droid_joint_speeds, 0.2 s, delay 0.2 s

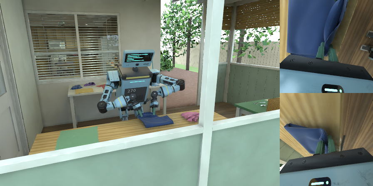R joints 72 33 -73 133 30 -89 171, 398 -53 837, 44 28 -86, -89 -1 -46, 12. L joints 109 37 -110 134 37 -69 18, 405 80 837, 45 -25 -86, -89 -1 -46, 14. Torso joints 412. Base. Camera 2007 -662 1547, -90 34 -26, 35 93 -2

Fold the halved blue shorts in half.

[-0.07, -0.09, 0.30, -0.18, 0.39, -0.10, -0.18, 0.57, 0.09, -0.02, 0.05, -0.15, 0.47, 0.14, -0.20, 0.70, -0.002, 0.000, 0.000, 0.00]
